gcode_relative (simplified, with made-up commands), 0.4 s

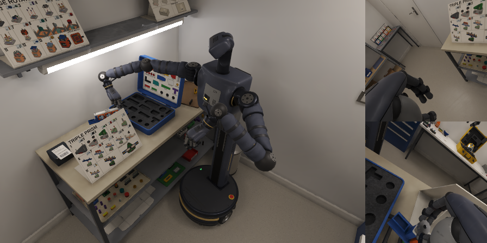R 474 -558 210, -1 1 -100, -6 100 1, 17, tips 15 31 124, 24 62 125, 6 64 125, -10 43 56, -22 42 51. L 438 203 389, -1 0 -100, -94 34 1, 21, tips 15 -29 125, 24 -65 125, 7 -65 125, -10 -41 66, -21 -39 60. Base. Camera 995 766 1192, -50 -58 -64, -77 64 2

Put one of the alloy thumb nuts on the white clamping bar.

T1 G91 G1 X-0.1 Y0.3 Z-0.3 A-0.2 B-0.1 C-40.6 S2.1
T2 G91 G1 X0.0 Y0.0 Z0.0 A0.0 B0.0 C0.0 S21.5
